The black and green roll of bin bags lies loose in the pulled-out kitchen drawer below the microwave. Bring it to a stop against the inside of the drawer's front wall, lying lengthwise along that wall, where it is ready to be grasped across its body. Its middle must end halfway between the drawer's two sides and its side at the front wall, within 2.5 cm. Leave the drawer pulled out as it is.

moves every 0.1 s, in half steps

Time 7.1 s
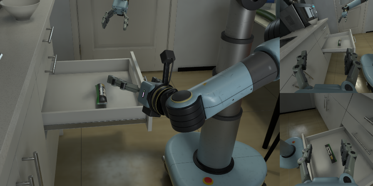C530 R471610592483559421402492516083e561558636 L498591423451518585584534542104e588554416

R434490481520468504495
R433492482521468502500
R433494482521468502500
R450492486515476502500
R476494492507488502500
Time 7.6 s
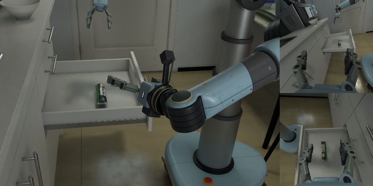C530 R455608588502570428401490488078e533554620 L497591423451518585584534542104e588554416

hold
hold
R501500501
R500502500 L500502500
R500510500e503512500 L500508500e500510500
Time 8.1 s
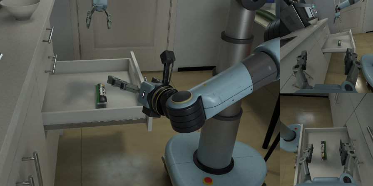C530 R455608588501570429401490488078e532554619 L498591423451518585584534542104e588554416

R500520500e501522501 L501518501e501520499
R503530500e503534503 L500530500e501532499
R500536500e501540501 L500538500e501538499
R501546501e500546500 L500546500e500544500
R500554500e499546499 L500552500e496546501
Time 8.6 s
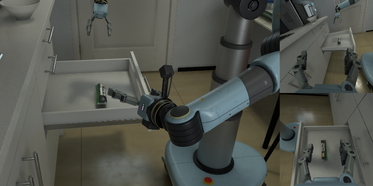C530 R456618588501570429401490488078e533562619 L498601423451518585584534542104e588562416

R500554500e499546499 L500554500e494546503
R500548500e500546500 L501548501e499544501
R501542501e501546501 L503544500e501544499
R503542500501500499500e501546501 L503542500e503542497
R501540499e501546501 L500540500e503542497
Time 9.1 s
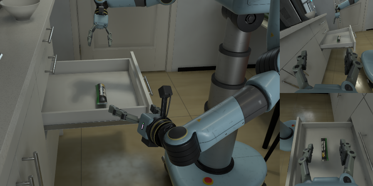C530 R456631588502570429401490488078e532574619 L498614423451518585584534542104e588574416

R500542500e501546501 L500542500e501542499
R501542501e501546504 L500542500e503542497
R500544500e503546503 L500542500e501544499
R500542500e503546503 L501540499e503542497
R500542500e501546501 L501542499e501542499
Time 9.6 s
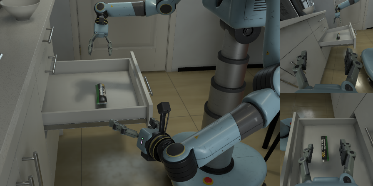C530 R456642588502570429401490488078e533586620 L498625423451518585585534542104e588586415

R500540500e501546504 L501542501e503542497
R501542499e503548503 L501542501e501544499
R500544500e503546503 L500542500e500544497
R501544501e501546504 L500544500e500542497
R500540500e501546504 L500542500e502542496
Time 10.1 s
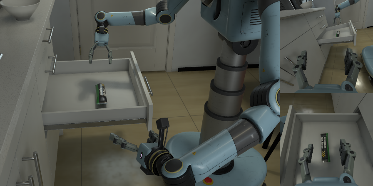C530 R456654588502570429401490488078e533598621 L498637423451518585585534542104e588597415

R501540499e501546504 L500540500e504542496
R500540500e501546504 L500540500e504542496
R500542500e501546504 L500542500e502542496
R500542500e501546504 L500542500e502542496
R500542500e501546504 L500540500e502542496
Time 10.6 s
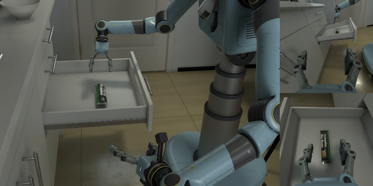C530 R456665588502570429401490488078e533611622 L498648423451518585585534542104e589608414

R500538500e503546506 L500536500e505540493
R500528500e504546510 L500530500e509538492
R500520500e504536510 L500520500e509528492
R500510500499500501500e503518506 L500510500e504514496
R500502500 L501502499
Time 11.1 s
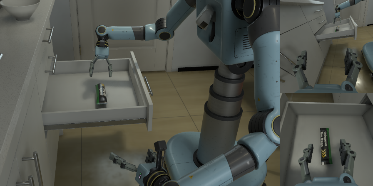C530 R455670588501570429401490488078e534620623 L497653423451518585584534542104e591616412

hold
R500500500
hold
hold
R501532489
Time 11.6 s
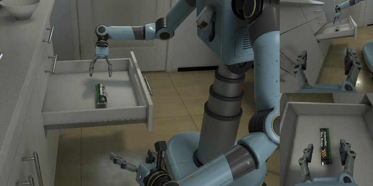C530 R455670588501570429401490488078e534620623 L498653423451518585584534542104e591616412

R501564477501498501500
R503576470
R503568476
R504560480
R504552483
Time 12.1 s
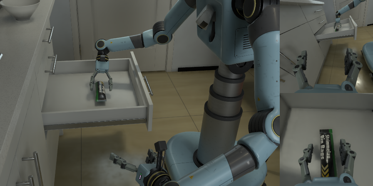C530 R456688581502570429401489487078e530622615 L498653423451518585584534542104e591616412

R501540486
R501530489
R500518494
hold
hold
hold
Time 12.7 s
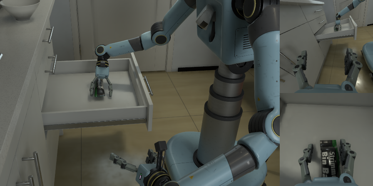C530 R456694579502570429401489487078e528622611 L498654423451518585584534542104e591616412

R493496525506502500500
R486492550508504500500
R483492564508504500500
R486500562508502500500
R487504555507502502500
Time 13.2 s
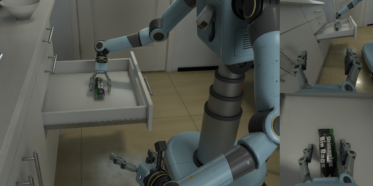C530 R453693591500575433401490489078e525619615 L498654423451518585584534542104e591616412

R488506543506502500500
R493504525
hold
R501500501501500501500
R500500500501500501460
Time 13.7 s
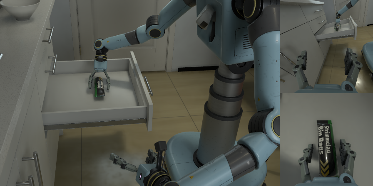C530 R452694597499576435401489489078e522616616 L498654423451518585584534542104e591616412

R500500500500500500460
R500500500500500500460
R500500500500500500460
R500500500500500500460
R501498499500500500460
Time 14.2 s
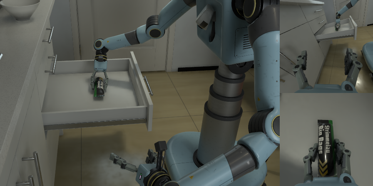C530 R451694597499576435401490489048e522616616 L498654423451518585584534542104e591616412

R501498499500500500490
R500490500500500500490
R503482500500500500490
R528474499
R554474497
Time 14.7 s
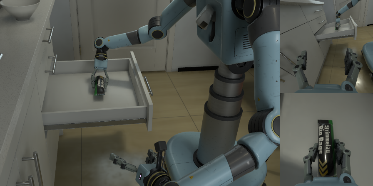C530 R453691597499577436401490489048e527618619 L498654423451518585585534542104e591616412

R545482497 L501498501
hold
hold
hold
R534498499500498500500
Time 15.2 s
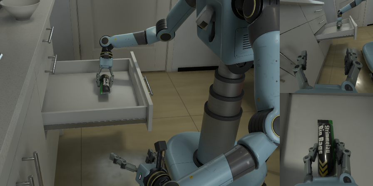C530 R459689596499576435401490489048e535621622 L498653423451518585584534542104e591616412

R568498495500496500500
R582502493499496501500
R575504494499494501500
R565510495499494499500
R557514494499496499500
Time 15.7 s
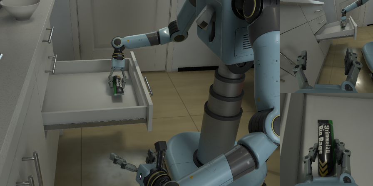C530 R477690595501577436402489485048e553624629 L498653423451518585584534542104e591616412

R541518498
R527520500500498500516
R513512499
hold
hold
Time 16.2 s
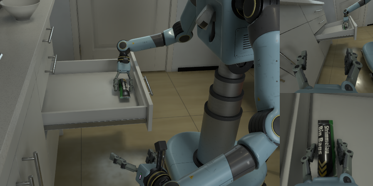C530 R483694594502577436402489484064e558625630 L498653423451518585584534542104e591616412

hold
hold
R493460498499500499500
R483424493497500497500
R457426485496498496500
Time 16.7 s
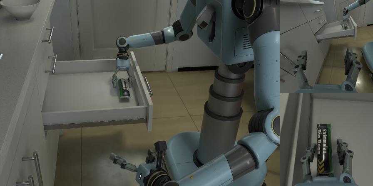C530 R481686594503576435402490484064e557623633 L498653423451518585584534542104e591616412

R430458477493496495500
R414494473493498495500
R421522475496498496500
R450552483
R483566493
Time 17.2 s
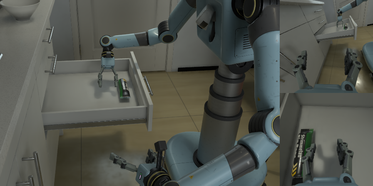C530 R464687588507573432402493482065e536623620 L498654423451518585584534542104e591616412

R520552504
R542524508
R549506510
R545502508
R532500506
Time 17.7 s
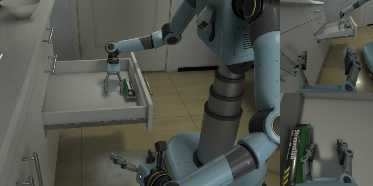C530 R472694589507574433402493482064e543625622 L498653423451518585584534542104e591616412

R524500505
R513500502
hold
hold
R482490498499502499504
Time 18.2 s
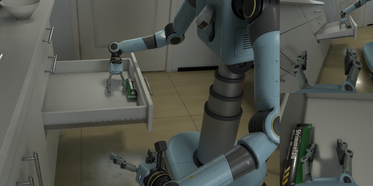C530 R475694590507573433402493482063e546626623 L498654423451518585584534542104e591616412

R459476497499502499515
R442452501500504500500
R439436507501506501527
R434426511501508501500
R431424511500510500500
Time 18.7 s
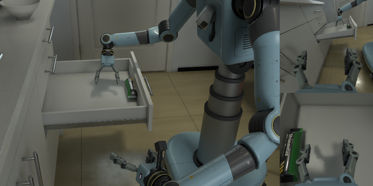C530 R461681591504574432401493487097e536622623 L498653423451518585584534542104e591616412

R429424511500510500500
R433430509499508501500
R457454506
hold
R500498500
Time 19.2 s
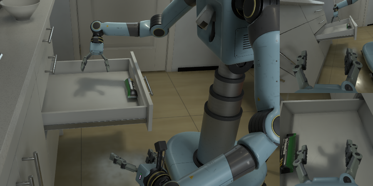C530 R448667593500573432401493492104e527616623 L498654423451518585584534542104e591616412

R500500500
hold
hold
hold
hold
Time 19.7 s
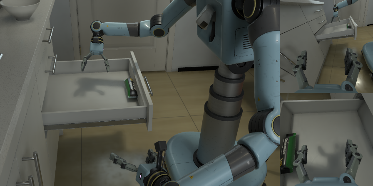C530 R448667593500573432401492492104e527616623 L498653423451518585584534542104e591616412

hold
hold
hold
hold
hold
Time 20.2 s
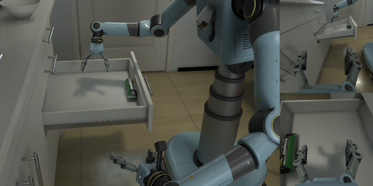C530 R448667593500573432401492492104e527616623 L498653423451518585584534542104e591616412

done
